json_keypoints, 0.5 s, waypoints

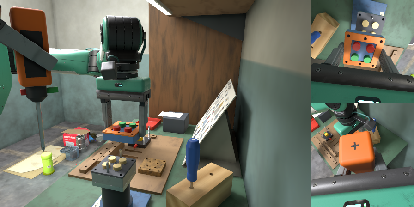R 536 -242 374, 59 52 -62, 66 -75 0, 42. L 630 -112 214, 0 1 -100, -98 21 0, 75. Base. Camera 736 -549 387, -8 97 -24, 100 8 1
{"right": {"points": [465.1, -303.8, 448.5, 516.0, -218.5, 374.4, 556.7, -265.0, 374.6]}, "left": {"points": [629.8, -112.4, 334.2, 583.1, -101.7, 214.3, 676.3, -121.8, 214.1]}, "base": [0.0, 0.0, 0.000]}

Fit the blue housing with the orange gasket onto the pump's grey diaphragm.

{"right": {"points": [465.1, -303.3, 449.3, 519.2, -221.8, 375.2, 553.3, -261.0, 375.2]}, "left": {"points": [608.2, -146.0, 318.9, 566.3, -136.5, 199.0, 650.0, -153.9, 198.8]}, "base": [0.0, 0.0, 0.001]}
